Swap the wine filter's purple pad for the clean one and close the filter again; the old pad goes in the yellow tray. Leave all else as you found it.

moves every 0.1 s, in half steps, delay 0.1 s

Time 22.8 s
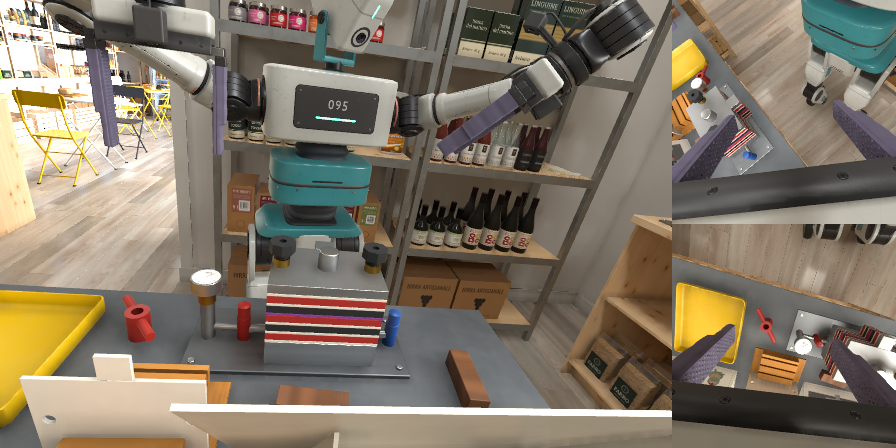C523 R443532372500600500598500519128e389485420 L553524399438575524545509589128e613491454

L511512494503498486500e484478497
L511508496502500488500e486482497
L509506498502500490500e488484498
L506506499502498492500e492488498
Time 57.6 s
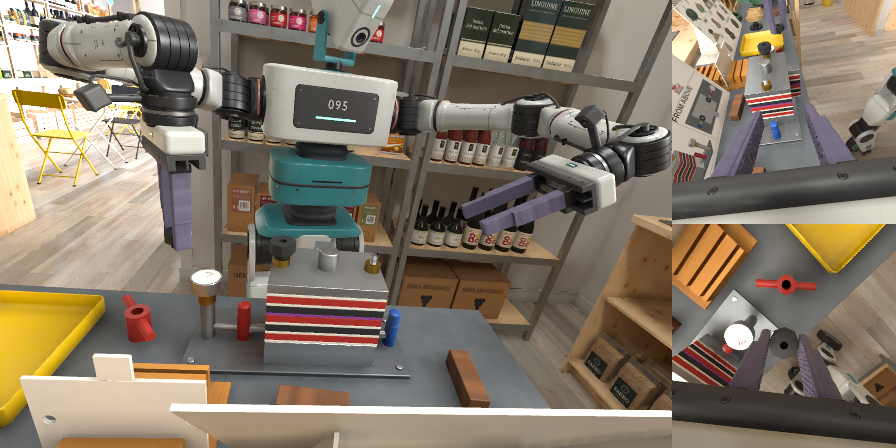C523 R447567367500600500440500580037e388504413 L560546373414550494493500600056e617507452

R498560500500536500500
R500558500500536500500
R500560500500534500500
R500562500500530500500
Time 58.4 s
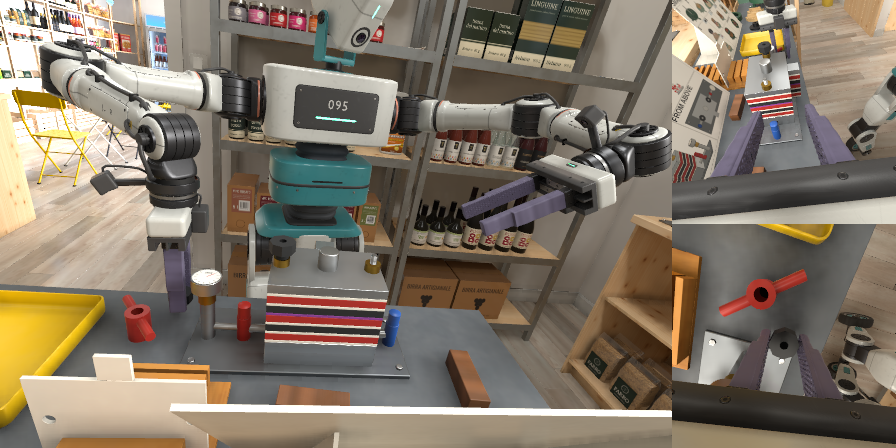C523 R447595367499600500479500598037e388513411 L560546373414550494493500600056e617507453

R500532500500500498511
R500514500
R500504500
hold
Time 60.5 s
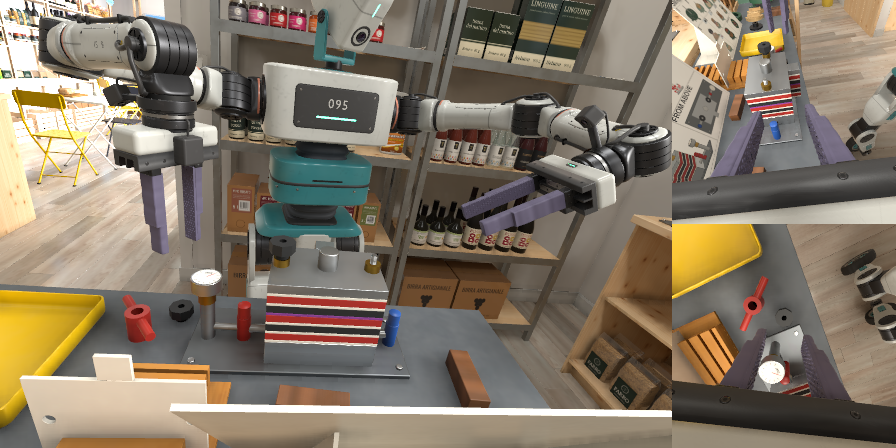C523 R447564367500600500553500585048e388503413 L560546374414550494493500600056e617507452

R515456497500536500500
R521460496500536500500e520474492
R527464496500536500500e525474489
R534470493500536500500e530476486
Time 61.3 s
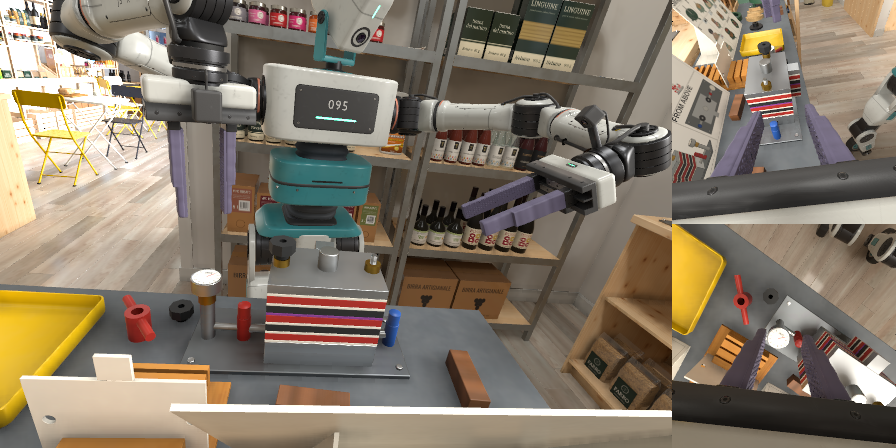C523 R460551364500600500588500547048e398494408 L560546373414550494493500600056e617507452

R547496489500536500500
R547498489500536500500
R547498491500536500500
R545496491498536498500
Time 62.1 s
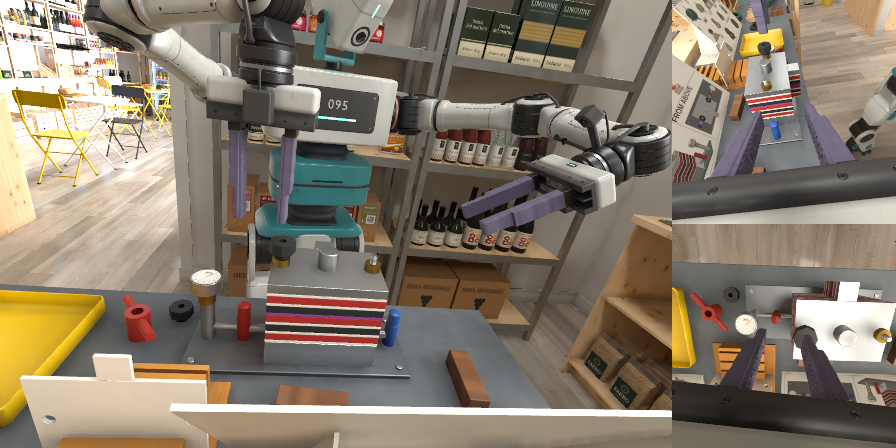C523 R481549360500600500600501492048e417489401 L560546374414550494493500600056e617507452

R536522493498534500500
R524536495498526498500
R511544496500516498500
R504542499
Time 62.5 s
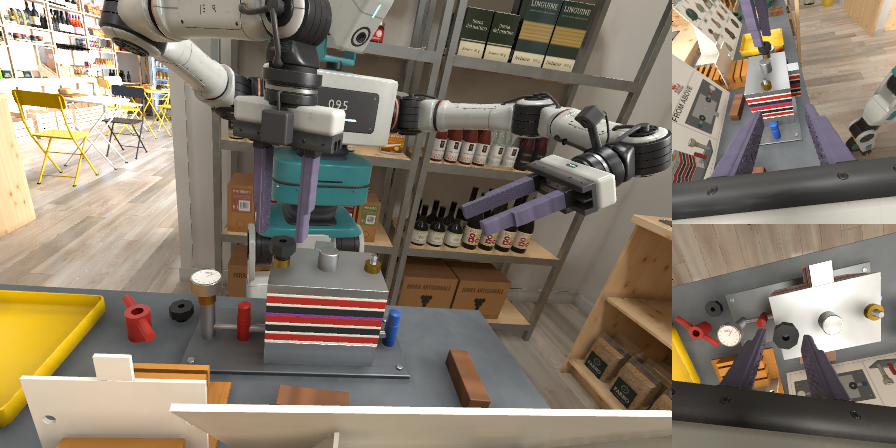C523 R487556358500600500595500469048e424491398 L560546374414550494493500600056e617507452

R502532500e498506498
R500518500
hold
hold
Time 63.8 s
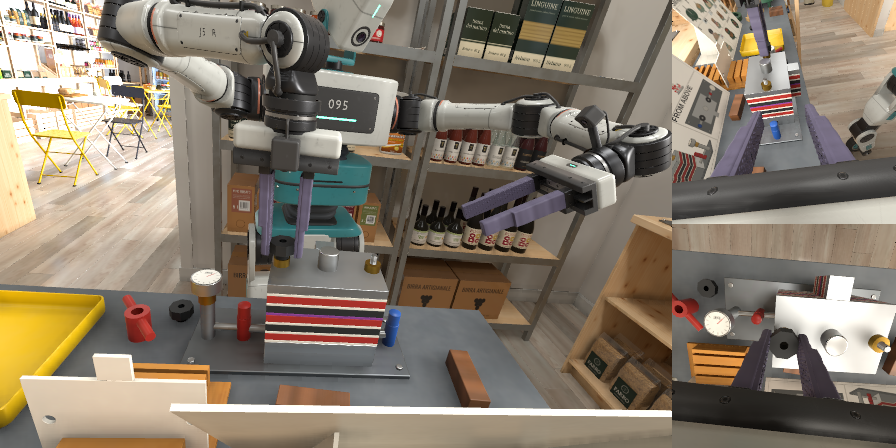C523 R488561358500600500600500510034e423494397 L561546373414550494493500600056e617507452

R498500500498400500500
R498500500500400500500
R498500500498400500500e498508498
R498500500498402500500
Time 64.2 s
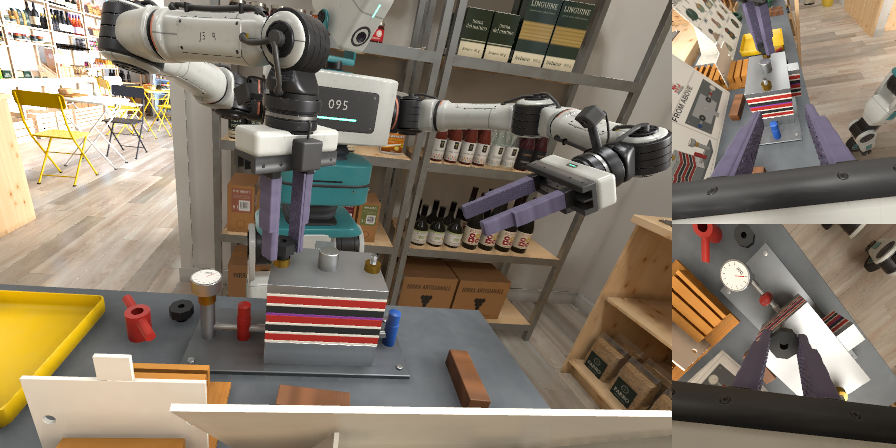C523 R488561358500600500557500582034e423497396 L561546373414550494493500600056e617507453

R498500500500402500500
R498500500500402500500e498504500
R498500500498402500500
R498500500498402500500
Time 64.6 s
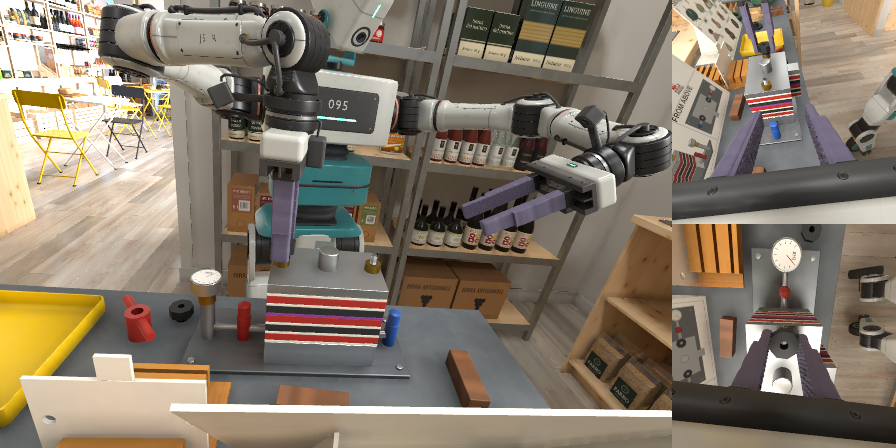C523 R488561359500600500495500600034e423498396 L561546373414550494493500600056e617507453

R498500500498400500500
R498500500498400500500e498504500
R498500500498402500500
R498500500498402500500
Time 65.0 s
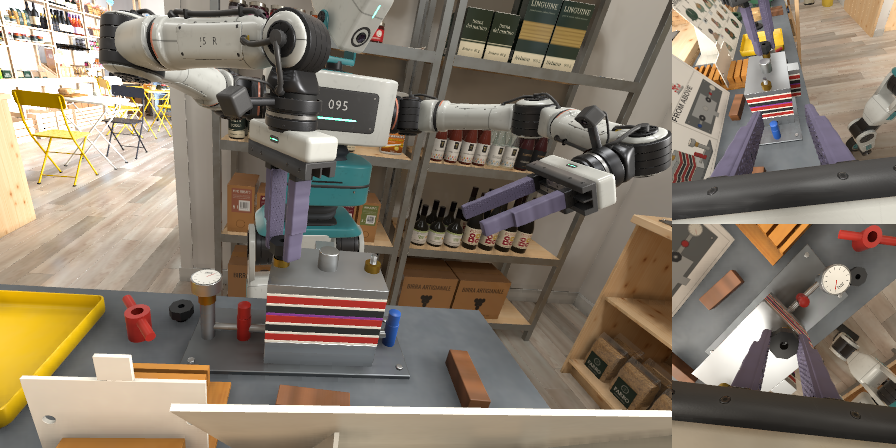C523 R488561359500600500427500568034e423500395 L561546373414550494493500600056e617507452

R498500500500402500500e496508499
R498500498500402500500
R498500498500400500500e498504500
R498500498500400500500
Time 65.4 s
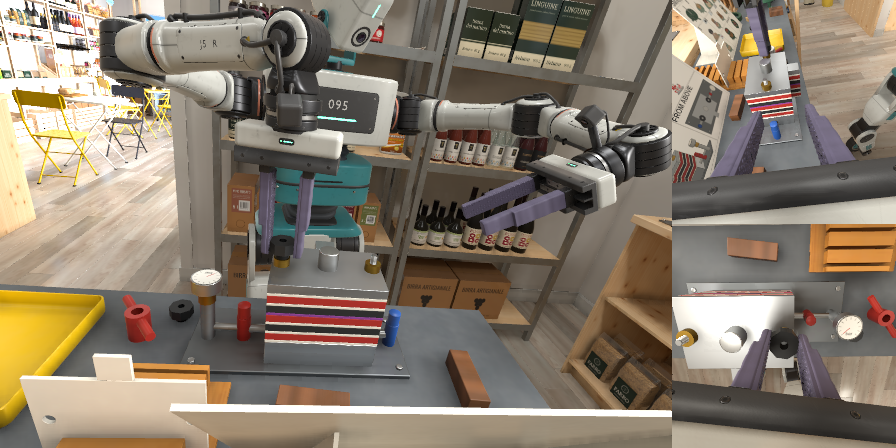C523 R488561359500600500401500489034e423502395 L560546374414550494493500600056e617507452

R498500500500402500500
R498500500500410500514e498506500
R498500498500442500500
hold
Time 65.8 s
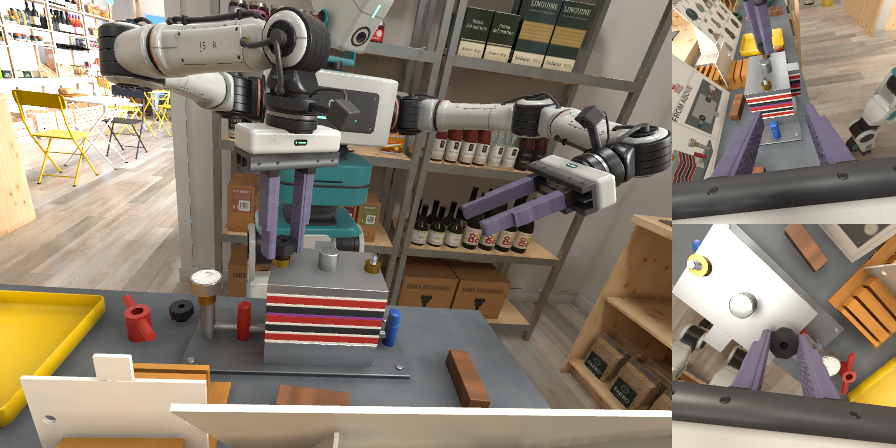C523 R488561359500600500424500435034e423503395 L561546373414550494493500600056e617507452

R498500498500496500500
R500500500
hold
hold
R502500500
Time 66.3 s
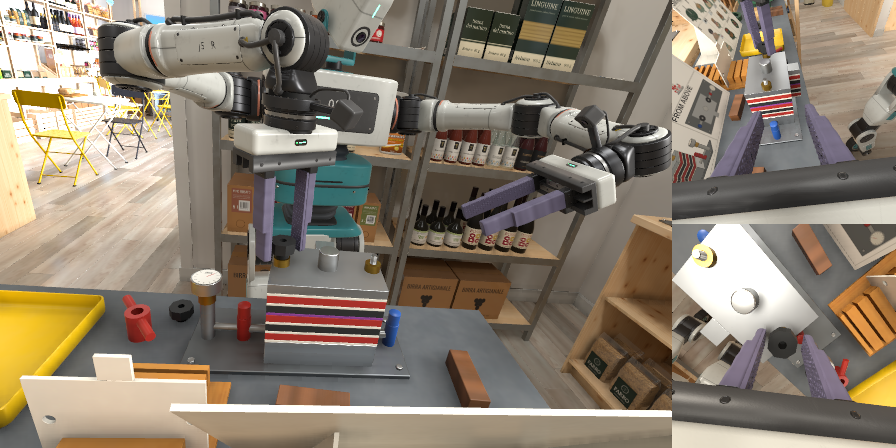C523 R488561358500600500427500432048e423504395 L560546373414550494493500600056e617507452

hold
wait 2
R500500500500548500500
R500500500500594500500e497490504
R500500500500606500500
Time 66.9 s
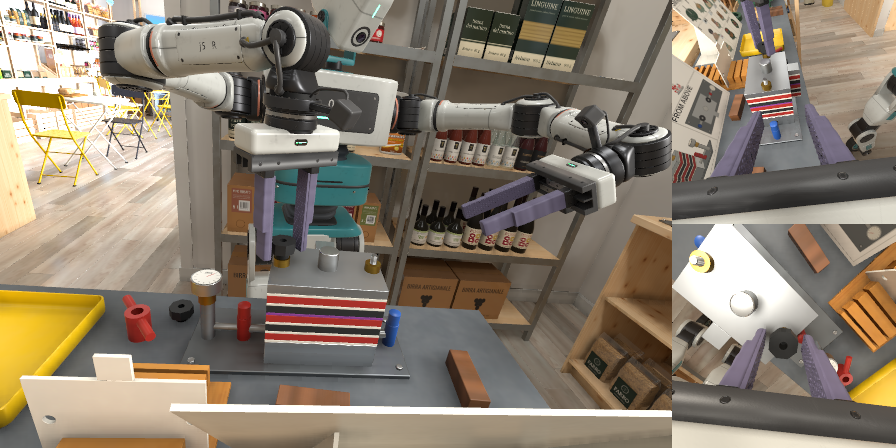C523 R488561358500600500418500443048e423504394 L560546373414550494493500600056e617507452

R500498500500608500500
R500498500500610500500e497492504
R500500500500608500500
R500500500500608500500e497490504
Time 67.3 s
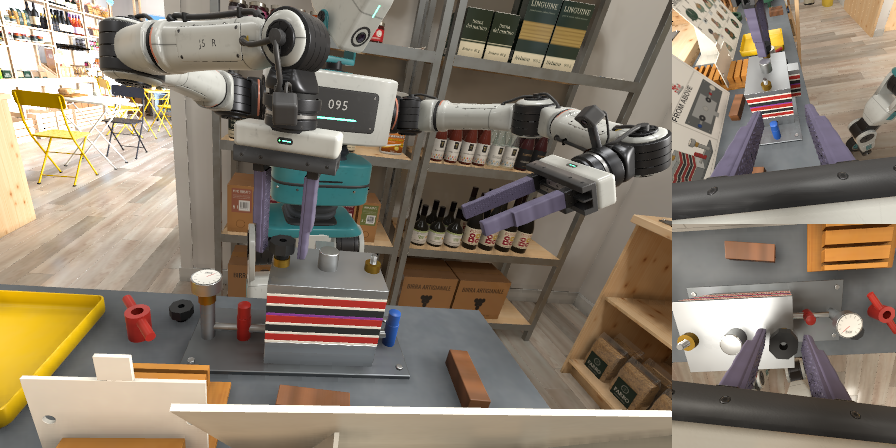C523 R488560358500600500406500533048e423501395 L560546373414550494493500600056e617507452

R500500500500608500500
R500498502500608500500e499488504
R500500502500608500500
R502500500500608500500
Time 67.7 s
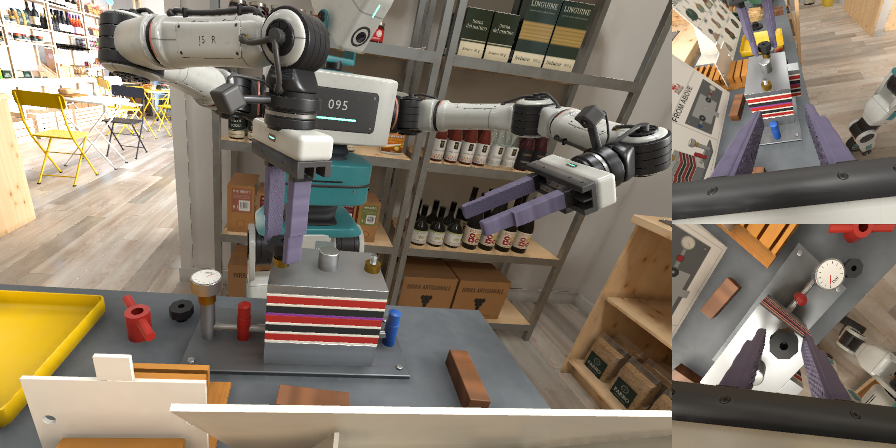C523 R488561359500600500452500588048e423499396 L560546373414550494493500600056e617507452

R500500500500608500500e502488502
R500500500500608500500
R500500500500610500500
R500500500500610498500e499488504
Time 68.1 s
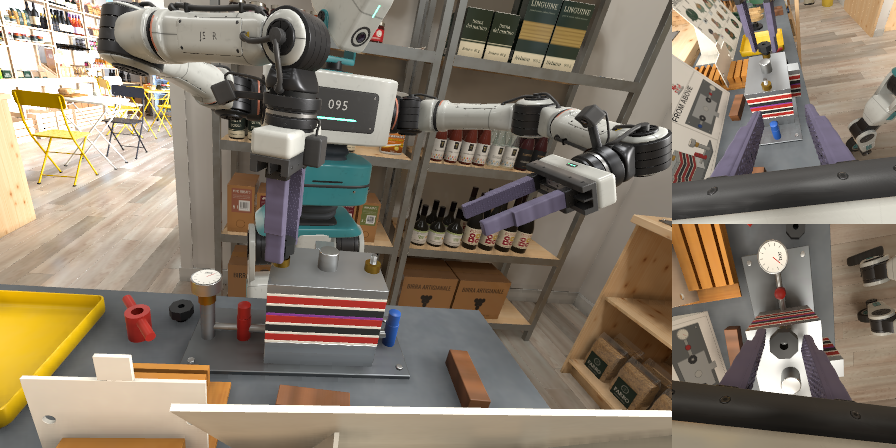C523 R488560359500600500532500595048e423497396 L560545373414550494493500600056e617507452

R500498500500608498500
R500498500500608500500e503484505
R500500500502608500500
R500500500500608500500
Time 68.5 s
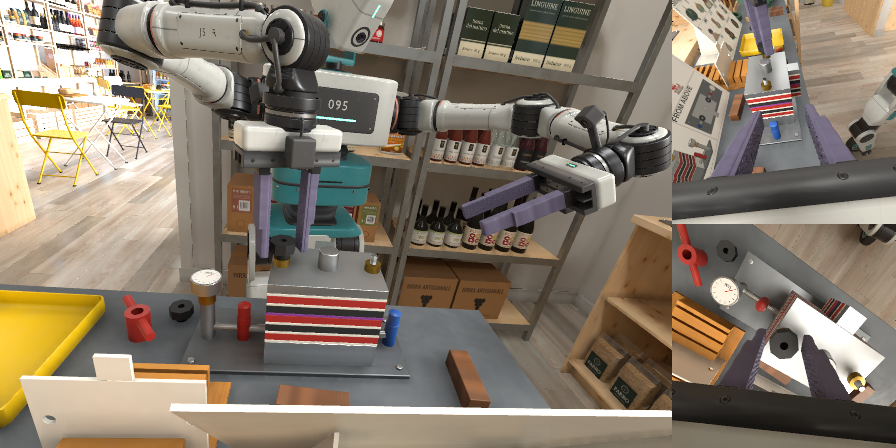C523 R488560359500600500596500529048e423494397 L560546373414550494493500600056e617507452

R500502500500608500500e501486504
R500500500500608498500
R500498500500608498500
R500500500500608500500e505484505
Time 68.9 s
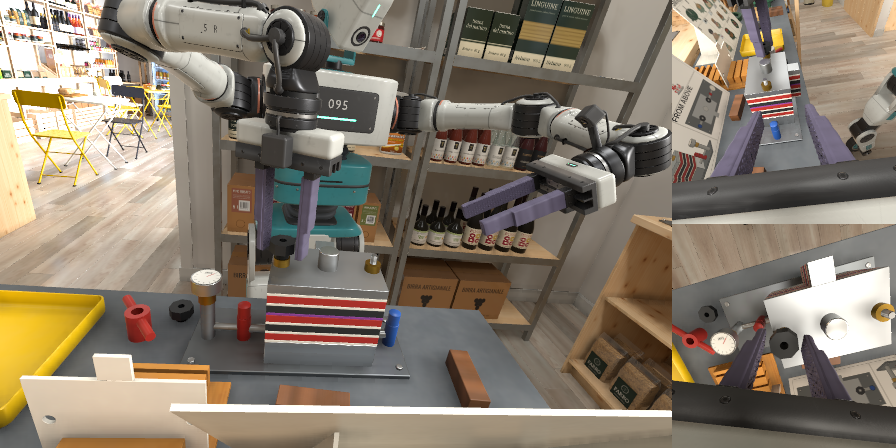C523 R488560358500600500591500457048e423492398 L560545373414550494493500600056e617507452

R500500500500608500500
R502498500500608500500e507482508
R500500500500602500460
R500500498500562500460
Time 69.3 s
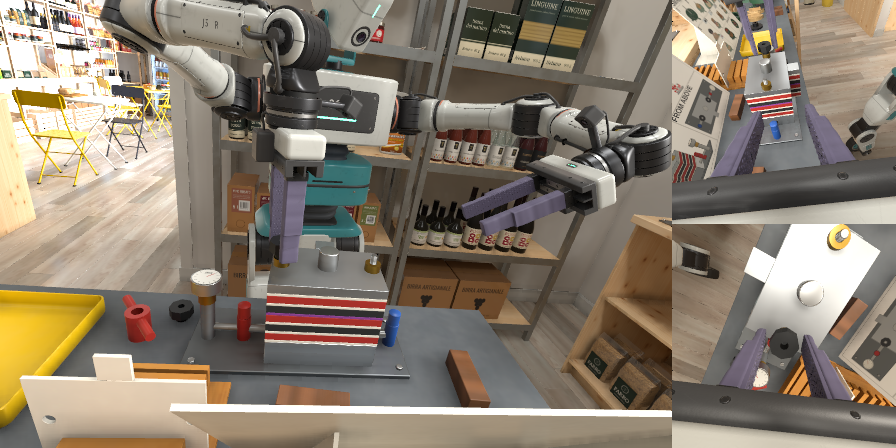C523 R488560359500600500529500404048e425488399 L560546374414550494493500600056e617507452

R500500500500518498460
hold
R500500500500492500464
R500500500500454500500
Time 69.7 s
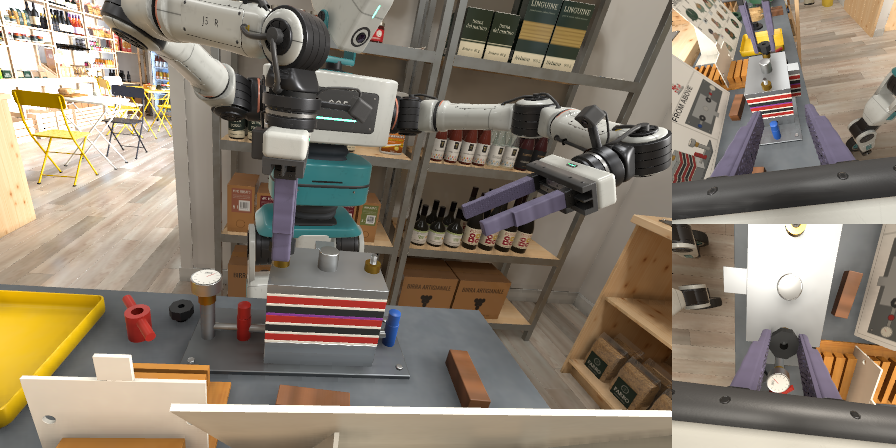C523 R488560359500600500502500400035e425488399 L560546373414550494493500600056e617507453

R500500500500412500500e496508497
R500500500500394500500
R500500500500392500500
R500500500500392500500e497514495
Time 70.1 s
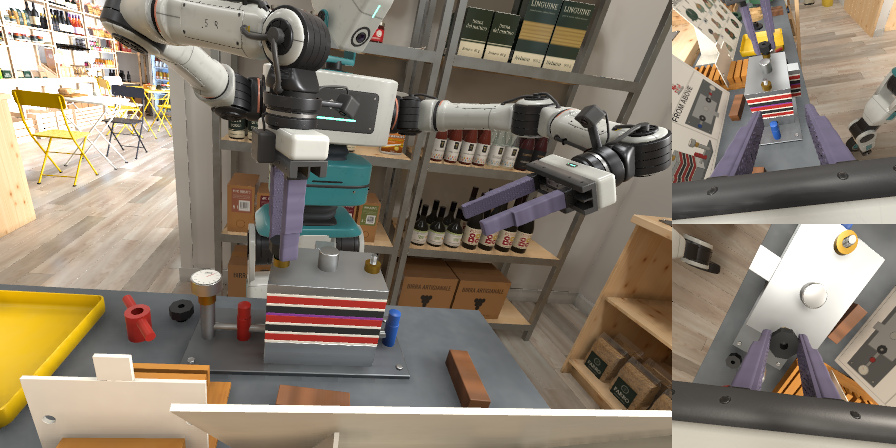C523 R488560359500600500555500417035e424490398 L560546373414550494493500600056e617507452

R500500500500392500500
R500500500500392500500
R500500500500392500500e496510497
R500500500498392500500
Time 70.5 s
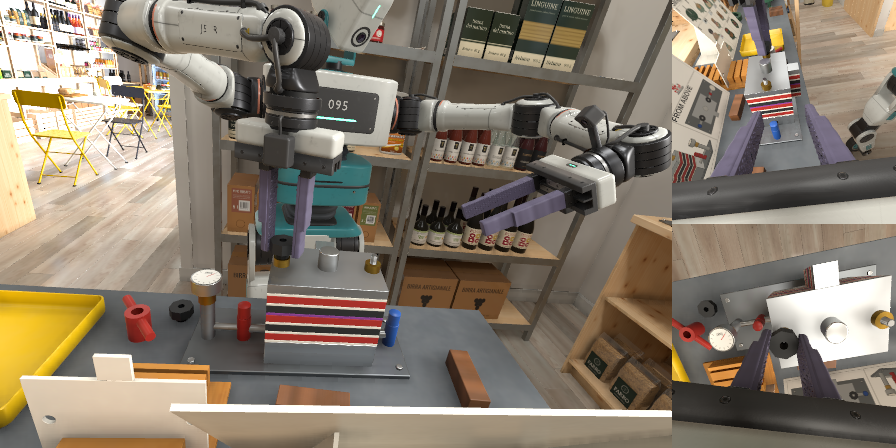C523 R488560359500600500600500495035e423494397 L560546373414550494493500600056e617507452

R500500500498392500500
R500500500500392500500e498510498
R500500500500392500500
R500500500500392500500
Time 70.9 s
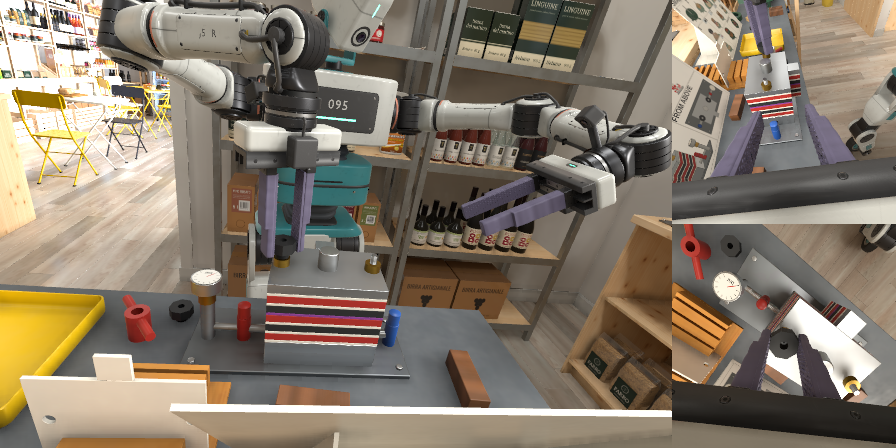C523 R488560359500600500578500563035e423496397 L560546373414550494493500600056e617507452

R500500500500392500500e500506498
R500500500500392500500
R500500500500390500500
R500500500500390500500
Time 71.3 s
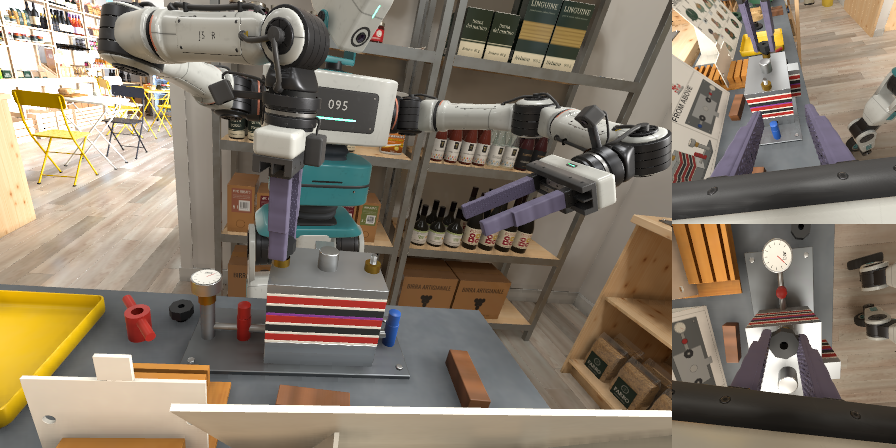C523 R488560359500600500506500600035e423498396 L560546374414550494493500600056e617507453

R500500500498392500500e500504498
R500500500498392500500
R500500500500392500500
R500500500500392500500e500506498
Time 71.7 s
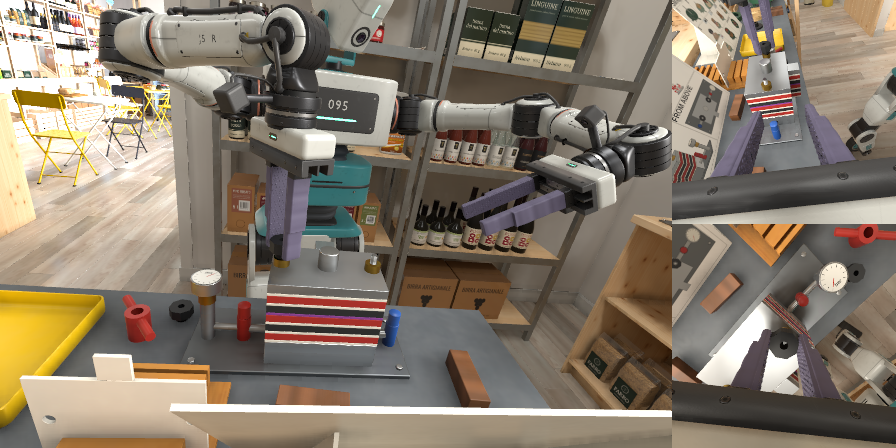C523 R488560358500600500430500571035e423500395 L560546373414550494493500600056e617507453

R500500500500392500500
R500500500500392500500
R500500500500392500500e498506500
R500500500500392500500
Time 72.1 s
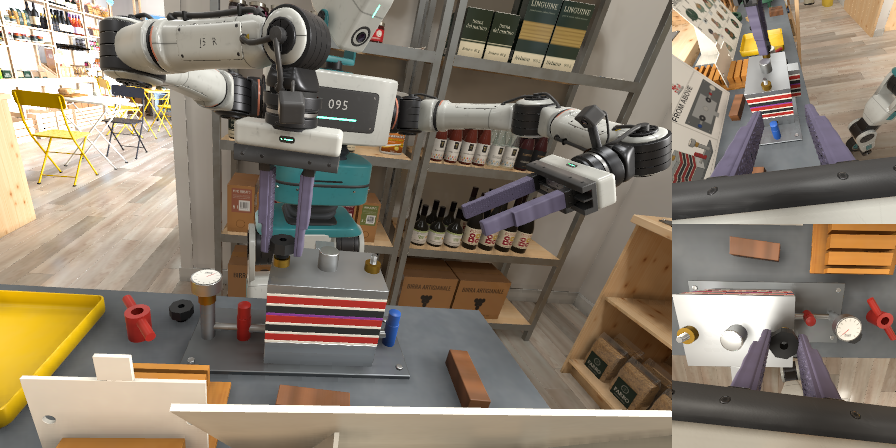C523 R488560358500600500400500496035e423502395 L560546373414550494493500600056e617507452

R500500500500398500513
R500500500500436500500
R500500500500478500500
hold
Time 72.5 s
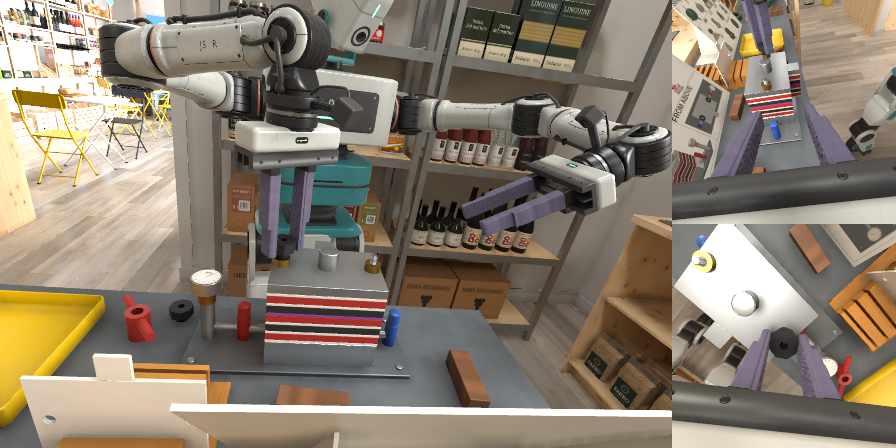C523 R488560358500600500427500432048e423504394 L560546373414550494493500600056e617507452

hold
hold
hold
R500500500500546500500e497490504
R500500500500592500500
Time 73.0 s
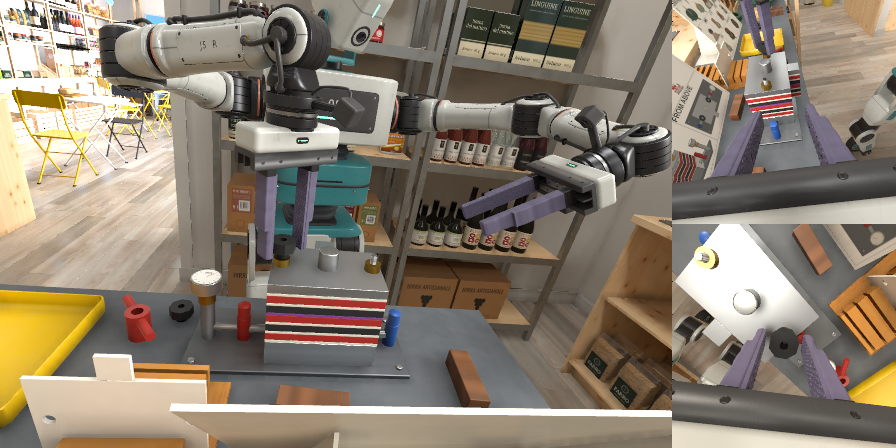C523 R488560359500600500423500436048e423504394 L560546373414550494493500600056e617507452

R500498500500608500500
R500500500500608500500e497492504
R500500500500608500500
R500500500500610500500
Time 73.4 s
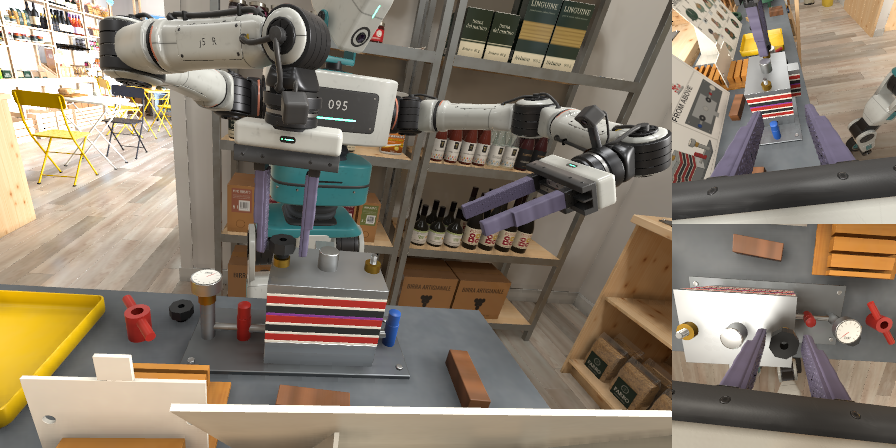C523 R488560358500600500401500512048e423502395 L560546373414550494493500600056e617507453

R500500500500610500500e500490502
R500500500500608500500
R500500500500608500500
R500500500500608500500e499488504
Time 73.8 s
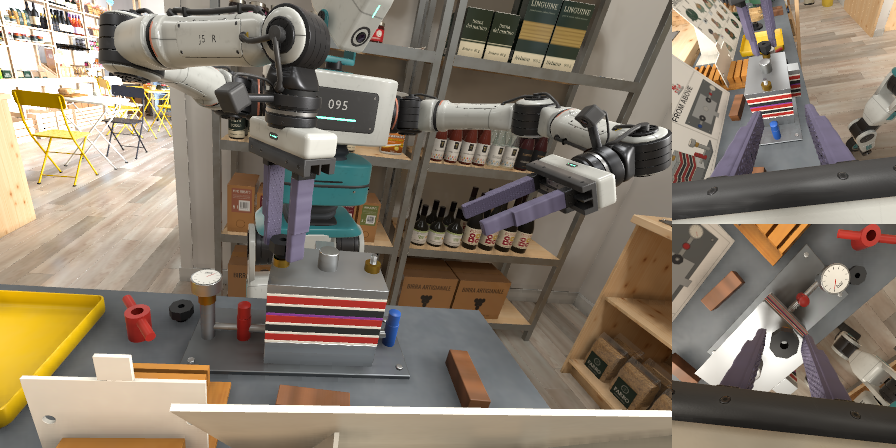C523 R488560359500600500443500582048e423500395 L560546373414550494493500600056e617507452

R500500500500608500500
R500500502500608500500
R500500500500608500500e502488502
R500500500500608500500
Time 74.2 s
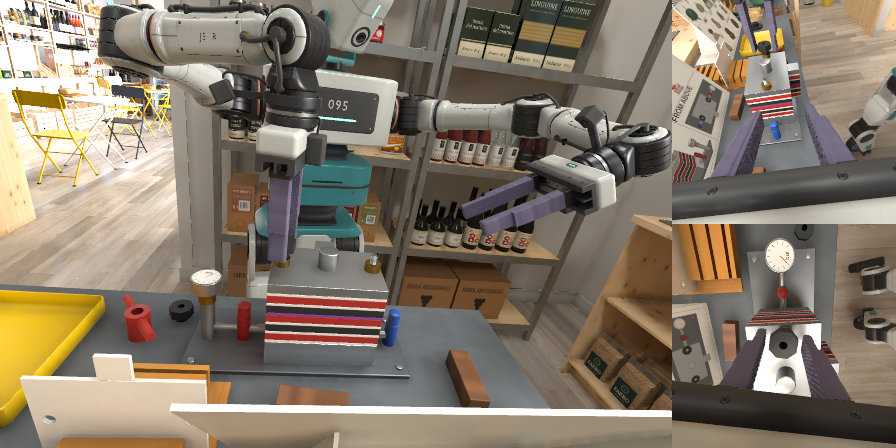C523 R488560359500600500523500597048e423498396 L560546373414550494493500600056e617507452

R500500500502608500500e503486505
R500500500502608498500
R500498500500610500500
R500500500500608500500e501486504
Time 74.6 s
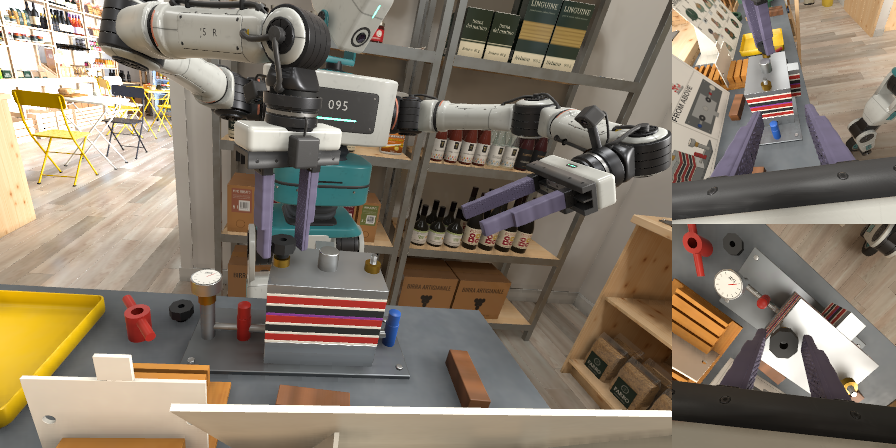C523 R488560359500600500588500548048e423495397 L560546373414550494493500600056e617507452

R500500500500608500500
R500500500500608500500
R500500500500608500500e501488504
R500500500500608500500
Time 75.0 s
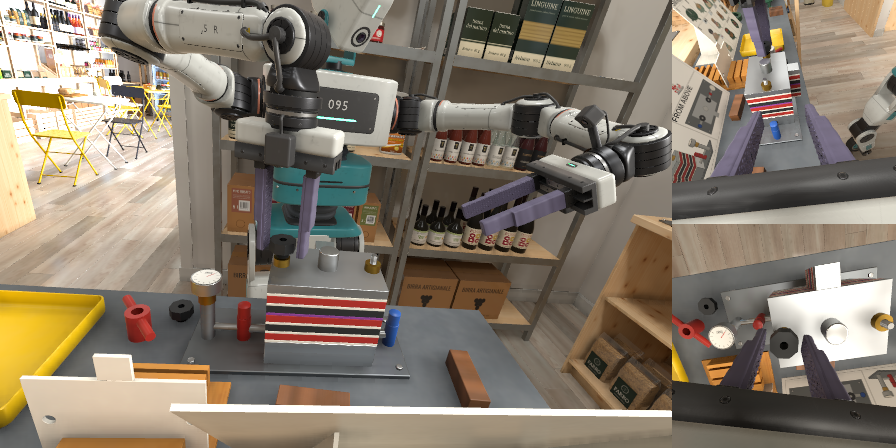C523 R488560359500600500594500467048e424493397 L560546373414550494493500600056e617507452

R502500500500608500500e503482507
R500500500500608498500
R500498500500608500500
R500500500500602500460e505484507
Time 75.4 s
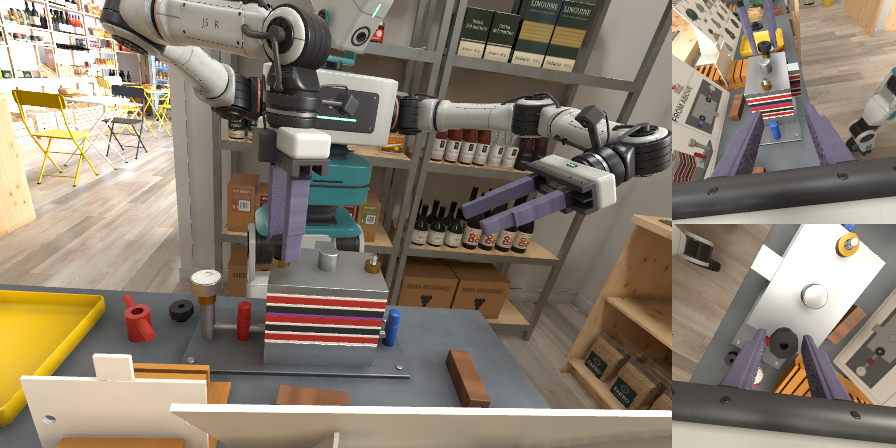C523 R488560359500600500539500408048e424489398 L560546373414550494493500600056e617507452

R500500500500562500460
R500500500500518500460
hold
R500500500500492500462
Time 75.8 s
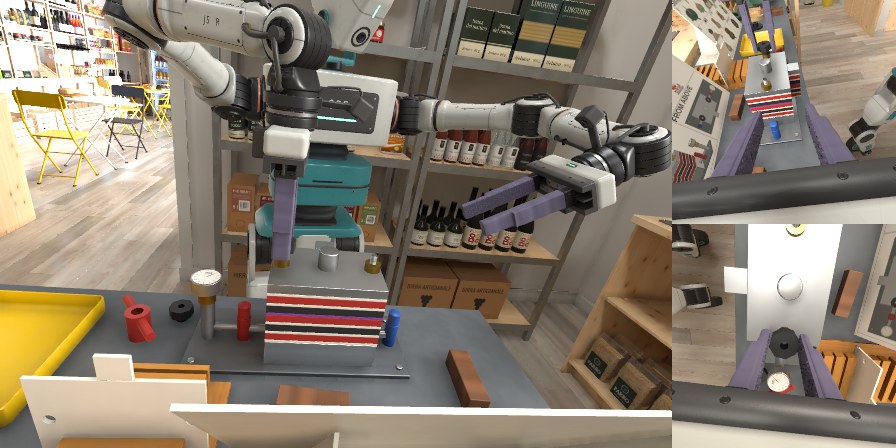C523 R488560359500600500502500400036e425487399 L560546373414550494493500600056e617507452

R500500500500454500500
R500500500500412500500
R500500500500394500500e495512497
R500500500500392500500
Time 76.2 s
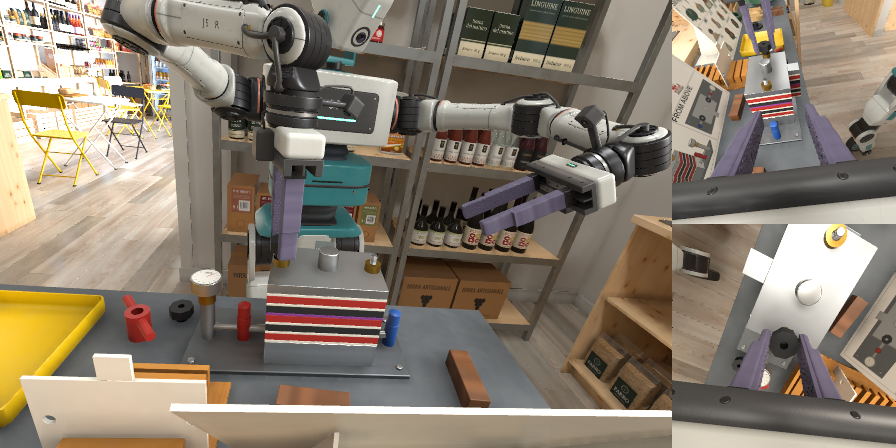C523 R488560359500600500555500416036e424490398 L560546373414550494493500600056e617507452

R500500500500392500500
R500500500500392500500e495512497
R500500500500392500500
R500500500500392500500
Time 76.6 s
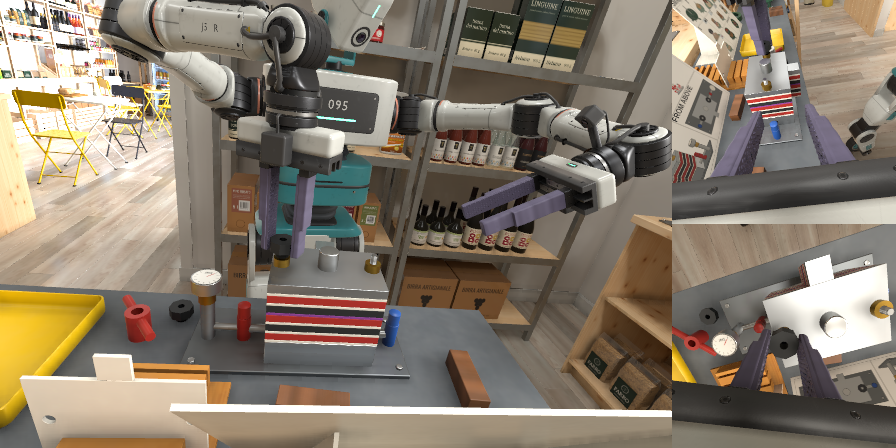C523 R488560359500600500597500474036e424492398 L560546373414550494493500600056e617507453

R500500500500392500500e496510497
R500500500500392500500
R500500500500392500500
R500500500500392500500e498510498
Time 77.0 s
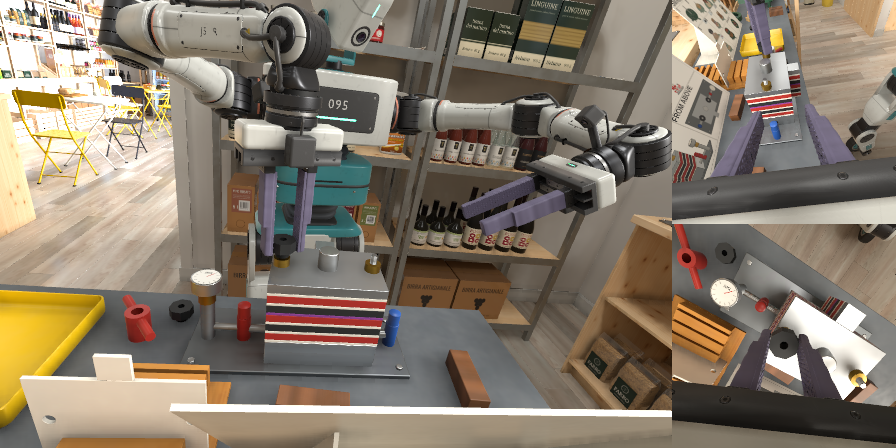C523 R488560359500600500578500563036e423496396 L560546373414550494493500600056e617507452

R500500500500392500500
R500500500500392500500
R500500500500392500500e500506498
R500500500500390500500
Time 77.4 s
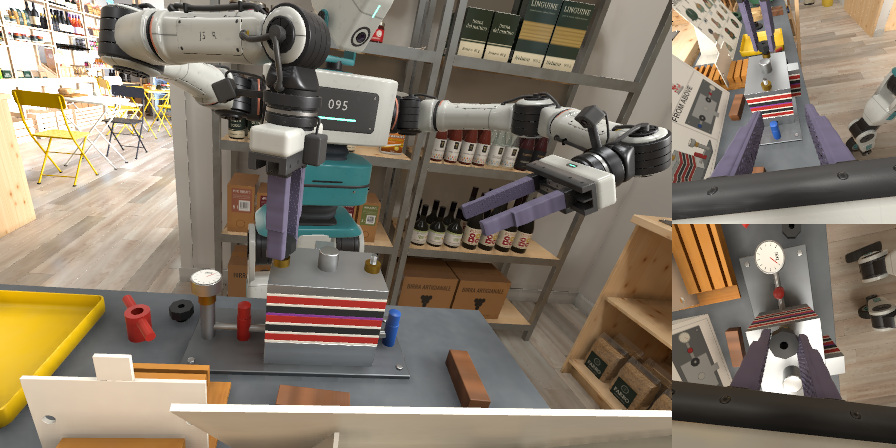C523 R488560359500600500506500600036e423498396 L560546373414550494493500600056e617507452

R500500500500390500500
R500500500500392500500e500508498
R500500500500392500500
R500500500500392500500
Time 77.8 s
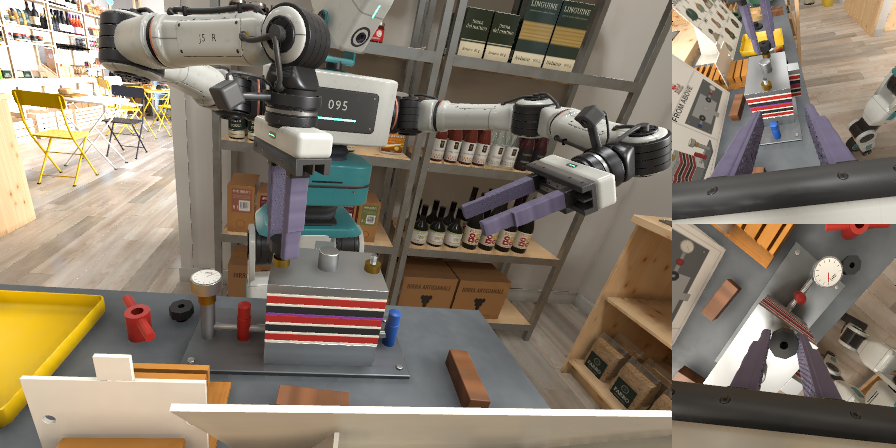C523 R488560358500600500430500571036e423500395 L560546373414550494493500600056e617507453

R500500500500392500500e498504500
R500500500500392500500
R500500500500392500500
R500500500500392500500e498506500
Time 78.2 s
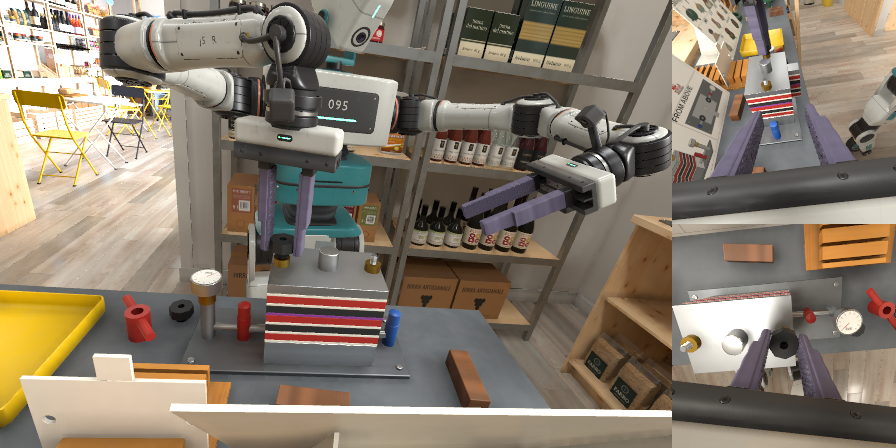C523 R488560358500600500400500506036e423501395 L560546373414550494493500600056e617507453

R500500500500392500500
R500500500500400500512
R500500500500436500500
R500500500500476500500
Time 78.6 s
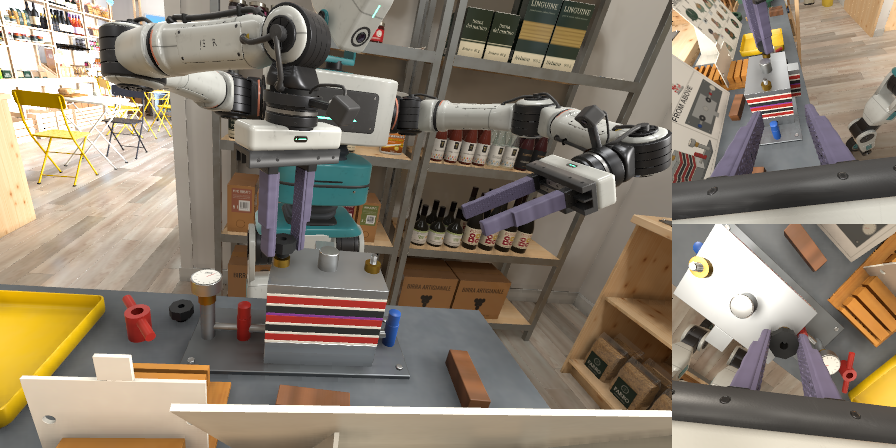C523 R488560359500600500424500436036e423503394 L560546373414550494493500600056e617507452

hold
hold
hold
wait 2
R500500500500546500500e497490504
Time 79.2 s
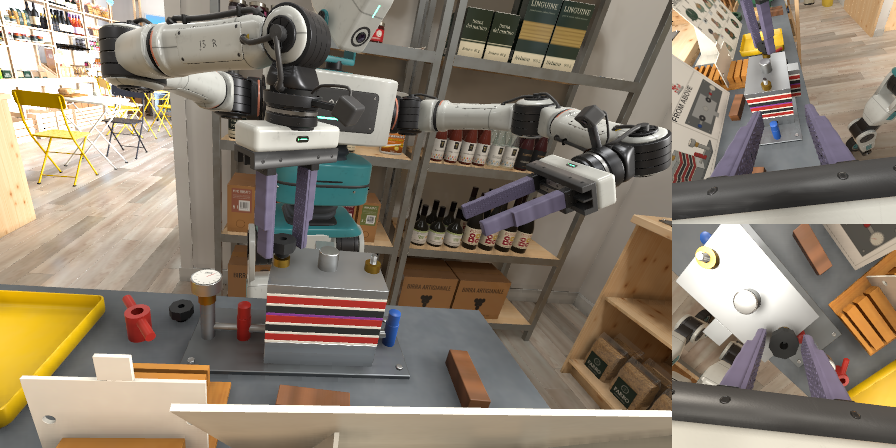C523 R488560359500600500427500432048e423504394 L560546373414550494493500600056e617507452

R500500500500594500500
R500500500500608500500
R500500500500608500500e500490502
R500500500500608500500
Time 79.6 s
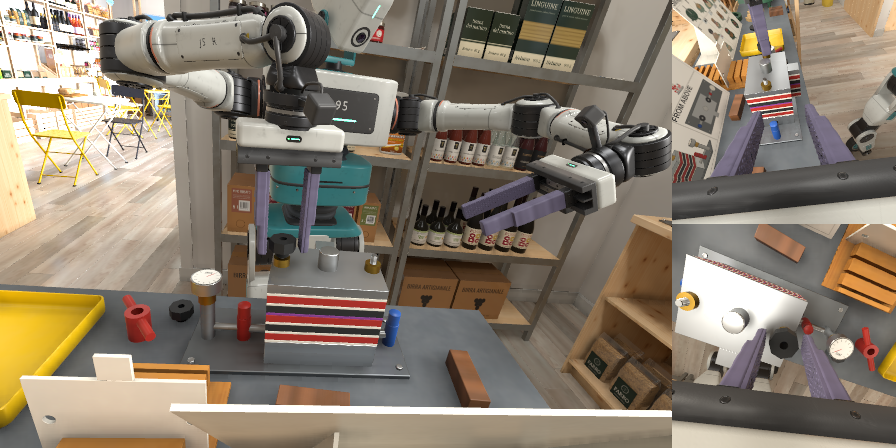C523 R488560359500600500402500481048e423503395 L560546373414550494493500600056e617507453

R500498500500608500500
R500500500500608500500e500492502
R500500500500608500500
R500500502500608500500
